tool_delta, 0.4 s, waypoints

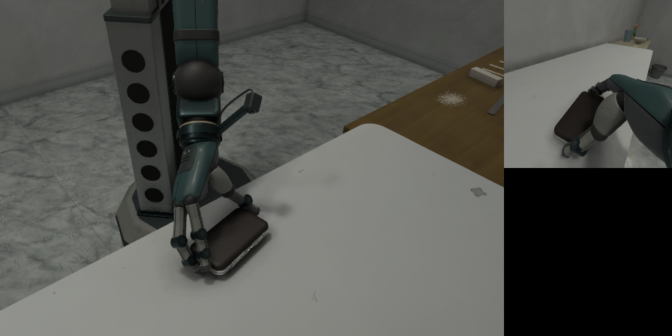R -22 433 402, 50 78 -37, -56 -4 -83, 96, tips 16 -20 118, 21 106 124, 5 106 125. Camera 451, 2 61 79, 100 -3 0

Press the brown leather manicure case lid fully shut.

R502499502505489492500t499501500i499499500m499499500
